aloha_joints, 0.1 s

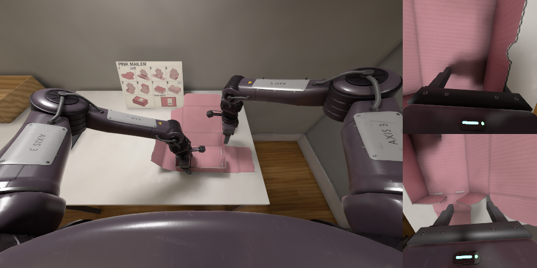R joints 95 23 -115 81 -68 8 60, 529 -123 120, 0 -1 -100, 100 -2 0, 78. L joints 86 24 -124 98 -46 -7 70, 413 61 15, 2 -15 -99, -100 3 -3, 89. Torso joints 768. Base. Head 0 54. Camera 124 0 689, 58 0 -81, 0 -100 0
[1.505, 0.414, -2.167, 1.718, -0.809, -0.122, 1.228, 0.81, 1.665, 0.399, -2.011, 1.422, -1.188, 0.141, 1.052, 0.71, 0.768, 0.000, 0.000, 0.000, 0.000, 0.948]

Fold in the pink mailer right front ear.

[1.483, 0.401, -2.173, 1.674, -0.797, -0.086, 1.204, 0.82, 1.664, 0.399, -2.012, 1.417, -1.188, 0.144, 1.047, 0.71, 0.767, 0.000, 0.000, 0.000, 0.001, 0.948]
